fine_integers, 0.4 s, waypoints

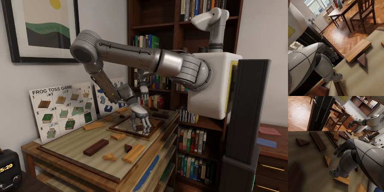R 645 -199 106, -3 3 -100, -70 71 4, 54, tips 13 16 134, 26 86 136, 7 86 135, -11 43 71. L 337 222 89, -2 0 -100, 100 7 -2, 54, tips 13 -16 134, 26 -85 135, 7 -85 136, -11 -43 71. Base. Camera -177 790 449, 63 -74 -22, -76 -65 1
64539,-19883,10576,11793,-28952,-526,5372,1286,1578,13415,2551,8582,13554,721,8557,13523,-1075,4315,7122,33746,22224,8923,-21357,-22835,314,5362,1284,-1562,13409,2568,-8541,13541,716,-8546,13552,-1073,-4312,7104,0,0,0

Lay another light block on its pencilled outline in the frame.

64472,-19762,10652,11792,-28953,-506,5368,1319,1583,13419,2550,8601,13555,717,8621,13518,-1072,4298,7088,30293,25640,8888,-19062,-24699,433,5363,1270,-1575,13409,2568,-8502,13540,712,-8634,13547,-1075,-4311,7114,-2,5,3
